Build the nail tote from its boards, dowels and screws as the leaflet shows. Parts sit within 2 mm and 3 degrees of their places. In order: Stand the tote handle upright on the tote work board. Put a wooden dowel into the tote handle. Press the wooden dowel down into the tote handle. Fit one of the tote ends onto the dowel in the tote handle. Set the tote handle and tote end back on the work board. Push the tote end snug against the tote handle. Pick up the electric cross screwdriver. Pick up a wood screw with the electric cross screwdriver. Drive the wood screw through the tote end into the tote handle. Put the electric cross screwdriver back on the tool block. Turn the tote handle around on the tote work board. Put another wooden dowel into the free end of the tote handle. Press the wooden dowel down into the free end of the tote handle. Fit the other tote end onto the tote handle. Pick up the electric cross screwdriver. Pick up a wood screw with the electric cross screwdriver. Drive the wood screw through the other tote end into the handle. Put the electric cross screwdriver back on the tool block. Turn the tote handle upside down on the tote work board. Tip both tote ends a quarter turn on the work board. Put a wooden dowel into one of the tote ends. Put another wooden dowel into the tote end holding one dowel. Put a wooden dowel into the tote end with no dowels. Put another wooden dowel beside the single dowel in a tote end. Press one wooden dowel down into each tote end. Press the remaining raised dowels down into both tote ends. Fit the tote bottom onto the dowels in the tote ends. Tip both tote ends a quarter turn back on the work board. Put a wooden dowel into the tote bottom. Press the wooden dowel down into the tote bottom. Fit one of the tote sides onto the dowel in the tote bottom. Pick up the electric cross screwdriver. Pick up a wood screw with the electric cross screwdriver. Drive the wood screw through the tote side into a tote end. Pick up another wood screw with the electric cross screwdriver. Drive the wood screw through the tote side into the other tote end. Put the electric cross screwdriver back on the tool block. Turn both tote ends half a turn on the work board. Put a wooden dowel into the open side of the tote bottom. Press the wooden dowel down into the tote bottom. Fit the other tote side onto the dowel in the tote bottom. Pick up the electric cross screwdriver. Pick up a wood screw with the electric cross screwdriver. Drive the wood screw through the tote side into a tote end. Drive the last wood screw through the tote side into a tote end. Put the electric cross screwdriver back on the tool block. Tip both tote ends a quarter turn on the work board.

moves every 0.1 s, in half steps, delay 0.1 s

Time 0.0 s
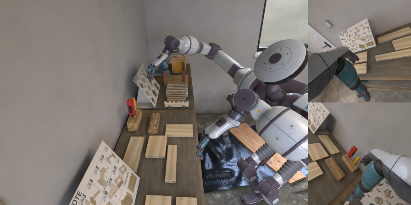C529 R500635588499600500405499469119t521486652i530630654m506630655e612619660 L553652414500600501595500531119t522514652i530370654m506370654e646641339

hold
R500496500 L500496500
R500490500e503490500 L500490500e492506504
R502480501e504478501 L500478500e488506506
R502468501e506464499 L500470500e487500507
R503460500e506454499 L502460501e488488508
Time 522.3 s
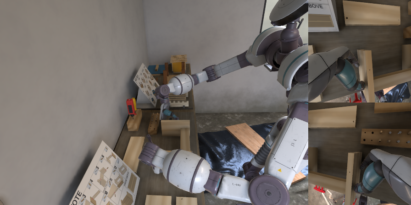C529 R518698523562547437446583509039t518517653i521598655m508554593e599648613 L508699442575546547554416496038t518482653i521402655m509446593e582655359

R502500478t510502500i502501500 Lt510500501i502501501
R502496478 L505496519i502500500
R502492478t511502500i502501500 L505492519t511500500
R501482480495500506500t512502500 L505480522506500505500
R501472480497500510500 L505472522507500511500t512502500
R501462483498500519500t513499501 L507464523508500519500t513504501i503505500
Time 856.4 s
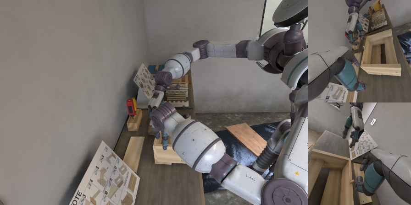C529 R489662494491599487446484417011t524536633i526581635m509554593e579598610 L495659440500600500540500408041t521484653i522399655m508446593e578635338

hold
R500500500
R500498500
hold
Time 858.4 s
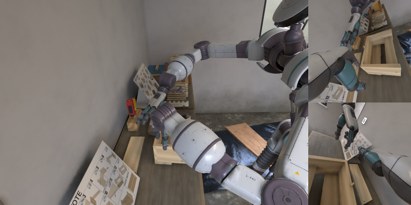C529 R489664492485597481433476430035t572628592i538678619m506689626e582603612 L495660440500600500540500408041t521484653i522399655m508446593e578635338

R498534486484536510500
R496534486484536510500
R497534485484536510500
R497534485484536510500
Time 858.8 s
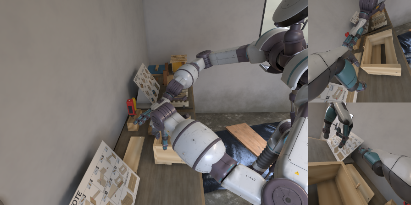C529 R488671489475593475420465452035t572628592i538678619m506689626e587621611 L495659440500600500540500408041t521484653i522399655m508446593e578635338

R498534486484536510500e535608466
R499536489487532510500e532594467
R499538492490526510500e528578469
R498540493495516506500e523558475
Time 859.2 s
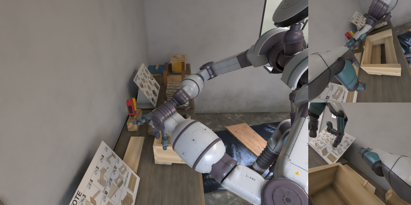C529 R487677486464589472413457476035t572628592i538678619m506689626e594641605 L495660440500600500540500408041t521484653i522399655m508446593e578635338

R500544497e518540481
R498544499499502502500e514528488
R500546500
R500538500
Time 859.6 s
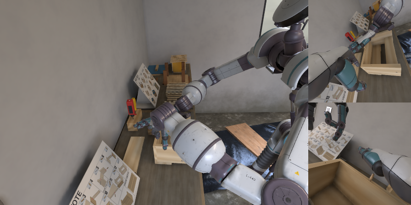C529 R486685486459587472413454483035t572628592i538678619m506689626e597650601 L495659440500600500540500408041t521484653i522399655m508446593e578635338

R500526500
R500514500
hold
R500500500
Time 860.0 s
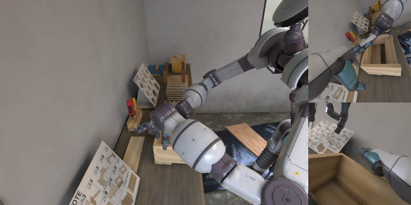C529 R486691486459587472413454484035t572628592i538678619m506689626e599653600 L495659440500600500540500408041t521484653i522399655m508446593e578635338

hold
hold
R500502500
R500506500
R500512500
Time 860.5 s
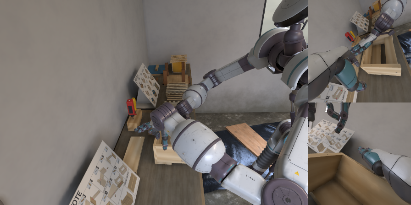C529 R486691486459587472413454484035t572628592i538678619m506689626e599654600 L495659440500600500540500408041t521484653i522399655m508446593e578635338

R500514500
R500516500
R500516500
R500516500
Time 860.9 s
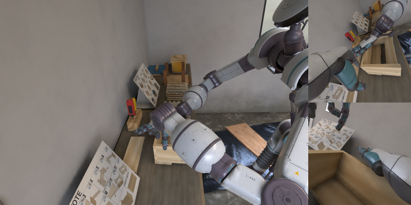C529 R486694486459587472413454484035t572628592i538678619m506689626e600655599 L495659440500600500540500408041t521484653i522399655m508446593e578635338

R500516500
R500516500
R500514500
hold
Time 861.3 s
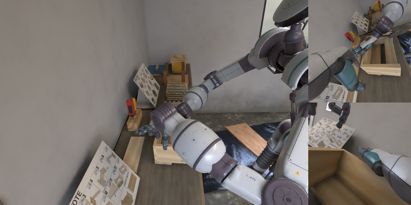C529 R487696486459587472413454483035t572628592i538678619m506689626e600656599 L495659440500600500540500408041t521484653i522399655m508446593e578635338

hold
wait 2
R498514499
R498520499
R498526499
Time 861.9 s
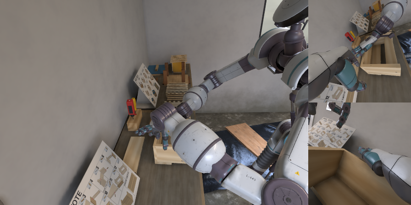C529 R487696486459587473413454483035t572628592i538678619m506689626e600656599 L495660440500600500540500408041t521484653i522399655m508446593e578635338

R498528499
R498532499
R498534499
R500538497
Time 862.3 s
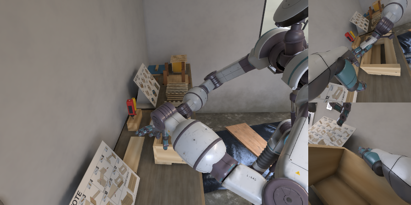C529 R486697486459587473413454483035t572628592i538678619m506689626e600656598 L496659440500600500540500408041t521484653i522399655m508446593e578635338

R500542497
R500544497
R498546499
R498546499
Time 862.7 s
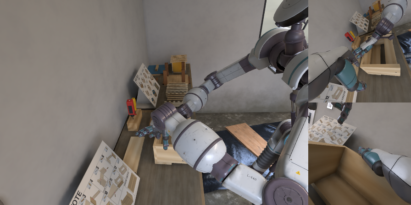C529 R487699486460588474413455482035t572628592i538678619m506689626e600657598 L496660440500600500540500408041t521484653i522399655m508446593e578635338

R497548497
R497548497
R498548496t499501500
R498548496
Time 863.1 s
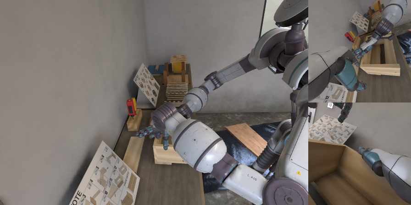C529 R487700486460588474413455482035t572628592i538678619m506689626e600657598 L496660440500600500540500408041t521484653i522399655m508446593e578635338

Rt499500500
R497548497t500500501
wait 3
R497550497
hold
R498552496
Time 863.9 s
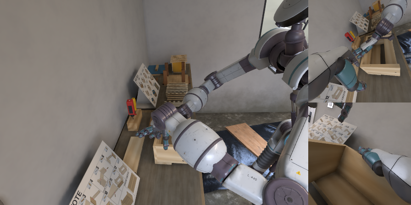C529 R487700486460588474413455482035t572628591i538678619m506689626e600657598 L496659440500600500540500408041t521484653i522399655m508446593e578635338

hold
R498554496
hold
hold
hold
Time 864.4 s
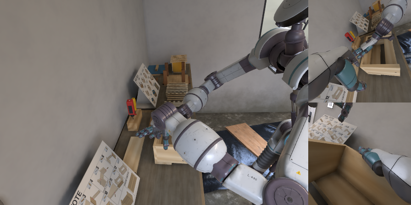C529 R487700486460588474413455482035t572628591i538678619m506689626e600657598 L496659440500600500540500408041t521484653i522399655m508446593e578635338

hold
hold
R496522499497500500500
R496532499496500502500
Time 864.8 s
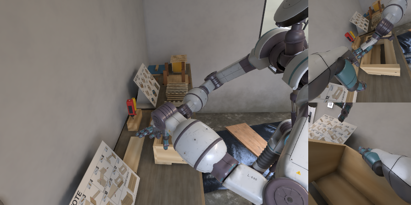C529 R487700486460588474413455482035t572628591i538678619m506689626e600657598 L496659440500600500540500408041t521484653i522399655m508446593e578635338

R493524497t500499501
R500510500496500502500
R499490504500500500500
R500468510t499500501e497478516
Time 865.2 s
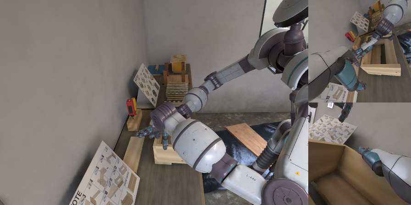C529 R487700486461588474412455481035t572628592i538678619m506689626e600657598 L495659440500600500540500408041t521484653i522399655m508446593e578635338

R503440518t500501500e496462527
R507424526
R512420530
R510422529
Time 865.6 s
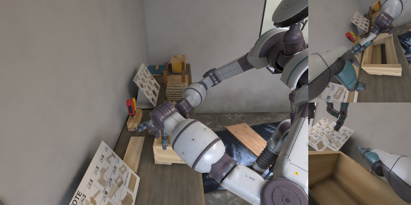C529 R487689489460588474413455482035t573628592i538678619m506689626e599651603 L495659440500600500540500408041t521484653i522399655m508446593e578635338

R507438526t496502500e499456533
R505456519
R502480510
Rt502499500
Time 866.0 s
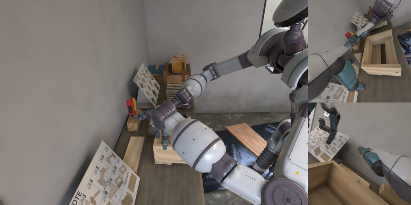C529 R489674495460588474413454482035t572628592i538678619m506689626e599642609 L495659440500600500540500408041t521484653i522399655m508446593e578635338

Rt502499500
hold
hold
hold
hold
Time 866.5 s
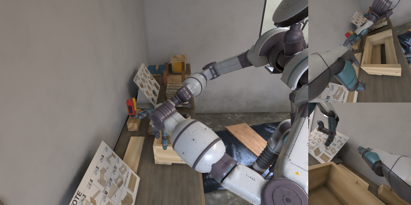C529 R489673495460588474413455482035t573628592i538678619m506689626e599642610 L495659440500600500540500408041t521484653i522399655m508446593e578635338

R502508501
hold
hold
R500504500
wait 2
R500504500
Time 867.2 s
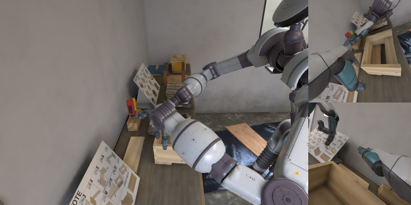C529 R489674495460588474413455482035t573628592i538678619m506689626e600642610 L495659440500600500540500408041t521484653i522399655m508446593e578635338

Lt500504501i501494501m500500508
Lt500514501i503484501m498490533
Lt500523500i506476500m497457556
Lt500524498i507478498m497429551
Lt500516497i505486497m499435528
